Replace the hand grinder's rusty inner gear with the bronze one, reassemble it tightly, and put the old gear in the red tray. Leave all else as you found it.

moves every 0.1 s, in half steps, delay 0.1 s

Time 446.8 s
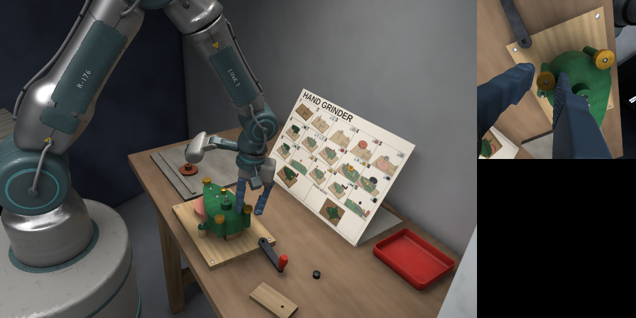C533 R503665447486599501401486503031e463523425

R504498485498374499500
R508498486498374499500
R511498489499374497500
R514498493499376497500
R514496497499374497500
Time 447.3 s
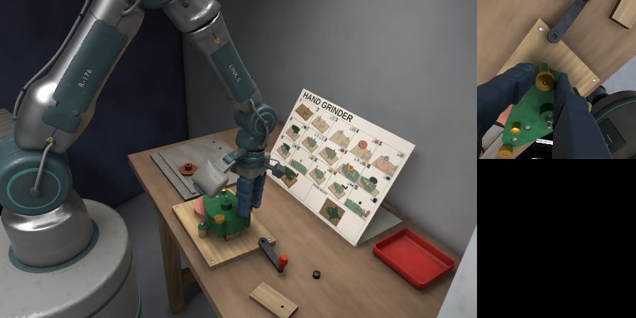C533 R505666443493599489453487413031e462523427

R512498503499374497500
R510498507499386497479
R505498504499428497500
hold
hold
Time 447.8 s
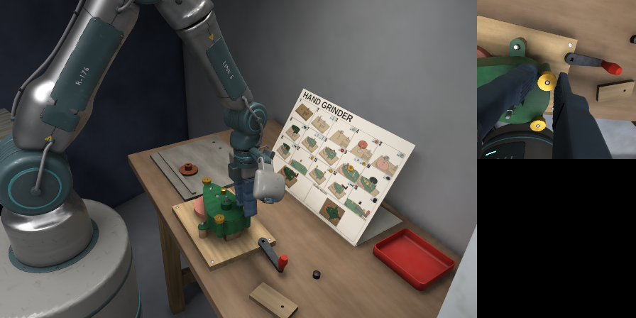C533 R509666444506599488545487412025e459521428

R498498499
hold
hold
R493498497500550500500
R488498497500600500500
